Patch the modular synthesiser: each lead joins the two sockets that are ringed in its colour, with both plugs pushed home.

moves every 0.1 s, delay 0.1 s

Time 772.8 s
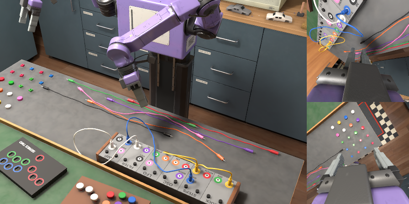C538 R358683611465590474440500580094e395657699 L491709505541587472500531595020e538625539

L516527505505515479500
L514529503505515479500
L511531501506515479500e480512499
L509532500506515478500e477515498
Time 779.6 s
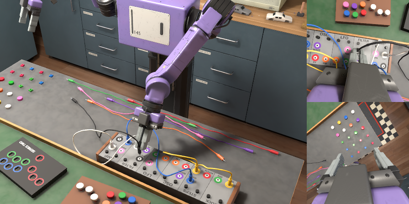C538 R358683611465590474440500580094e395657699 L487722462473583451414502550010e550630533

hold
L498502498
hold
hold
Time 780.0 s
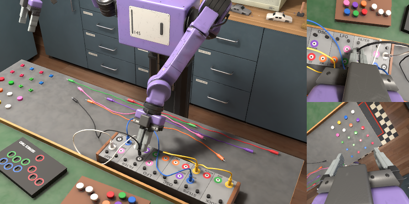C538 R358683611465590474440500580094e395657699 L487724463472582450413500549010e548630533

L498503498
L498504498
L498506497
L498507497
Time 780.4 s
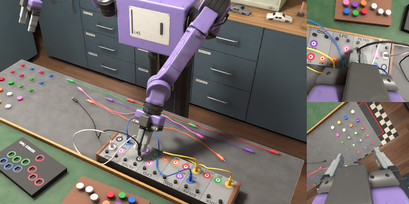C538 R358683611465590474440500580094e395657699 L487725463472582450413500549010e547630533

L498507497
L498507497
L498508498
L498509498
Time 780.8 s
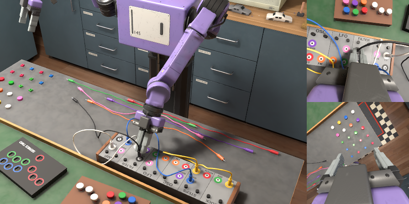C538 R358683611465590474440500580094e395657699 L487726463472581449413500549010e546630533

L498509498
L499509498
L499509498
L499510498
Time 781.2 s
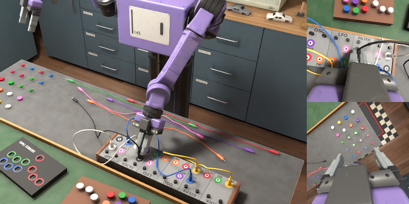C538 R358683611465590474440500580094e395657699 L487728463472581449413500549010e544631533

L499511498
L499511499
L499513498
L499516498
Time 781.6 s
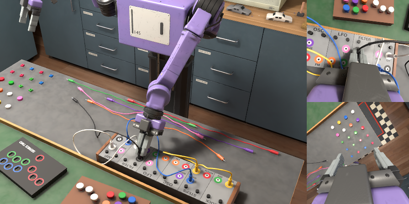C538 R358683611465590474440500580094e395657699 L487729463471581448413500549010e542631533

L500518498
L500520499
L500523499
L500525499
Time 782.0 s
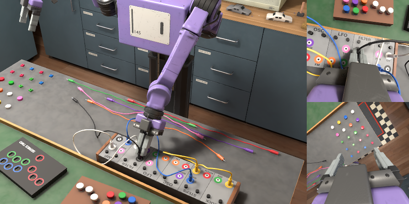C538 R358683612465590473440500580094e395657699 L487729463470580447413500549010e539630534

L500527499
L500530499
R498503492 L497504493501500500500
R498503492
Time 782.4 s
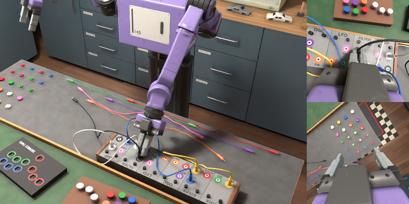C538 R358683612465590473440501580094e395657699 L487729463470578446413500549010e535630536

hold
hold
hold
hold
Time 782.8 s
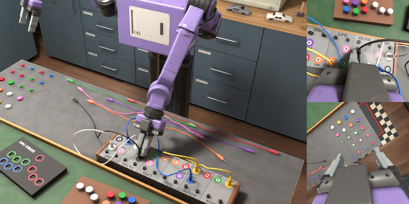C538 R358683611465590474440500580094e395657699 L487729463470579447413500549010e536629536

L496501494
L496500495
L496499496
hold
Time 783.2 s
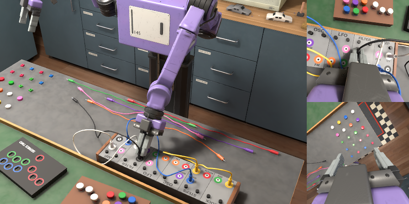C538 R358683611465590474440500580094e395657700 L487729463470579447413500549010e537629536

L496499496500501500500
hold
hold
hold
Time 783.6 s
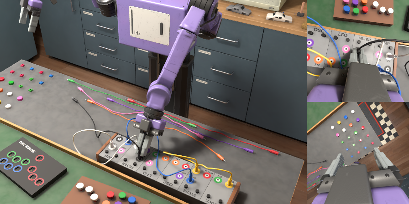C538 R358683611465590474440500580094e395657699 L487729463470580447413500549010e538629536

hold
L497499496500500500510
hold
hold
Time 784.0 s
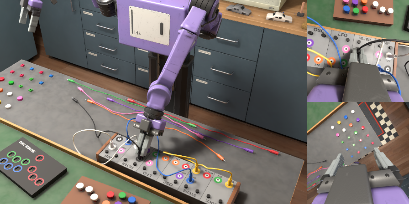C538 R358683611465590474440500580094e395657700 L487729463470580447413500549010e538629535

hold
L499498500503498500500
L502491506510495501500
L504482514516491502500
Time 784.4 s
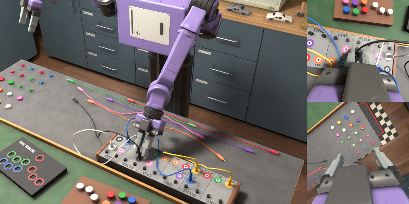C538 R358683611465590474440500580094e395657700 L487729462471580447412500548020e539629535

L505471524521489503500
L502464535523488503500
L495461545524488503500
R498501499 L487463551524488502500
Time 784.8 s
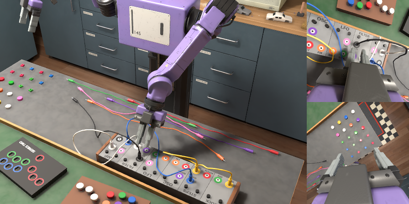C538 R358683610465590474440500580094e395657700 L489721469473588460408489537020e555629533

L479468553524487502500
L472475553524487502500
L466482553524487503500
L462488552524487503500e492489510
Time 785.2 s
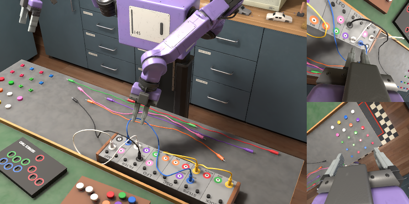C538 R358683611465590474440500580094e395657700 L483710486475595480404478520020e557625537

L458493551524487503500e488493506
L455497549524487502500e484496503
L453500547524487502500e481499501
L451503545524487503500e480502500
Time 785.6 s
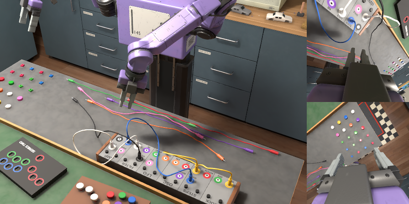C538 R358683611465590474440500580094e395657700 L471706503473596501404473499020e551624538

L450505544524486503500e480504499
L450508543523486503500e479507498
L450510542523486503500
L451513542523487503500
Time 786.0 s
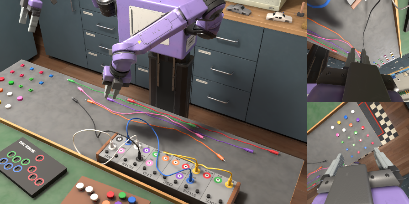C538 R358683611465590474440500580094e395657700 L455707517468592521406473478020e541628536

L451516541524487503500
L452520540524487503500
L453525538523486503500
L455530536523486503500
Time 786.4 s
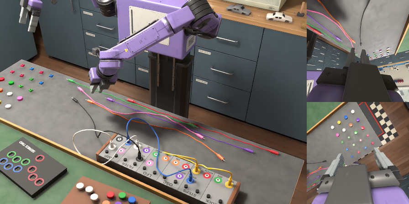C538 R358683611465590474440500580094e395657700 L440711531461584539412478459020e532635533

L459537533523486503500
L464542528523486504500
L472544521523486504500
L480541513521487503500
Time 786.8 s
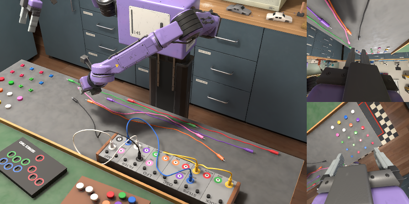C538 R358683611465590474440500580094e395657700 L427721543452571552419489442020e524647530

L487535506516490502500
L492527502510493501500
L495517500
hold
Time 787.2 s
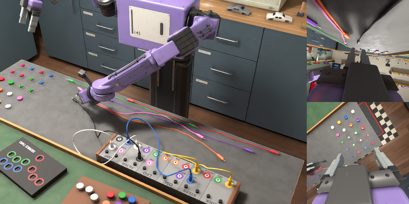C538 R358683611465590474440500580094e395657700 L421732547444559559427499431020e522660526

hold
hold
L488507509501501500500
L479512520
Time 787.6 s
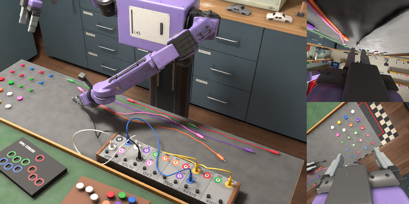C538 R358683611465590474440500580094e395657700 L421734547443558559428500430020e522662526

L474516525501502500500
L477518521
L485518512
L492517505
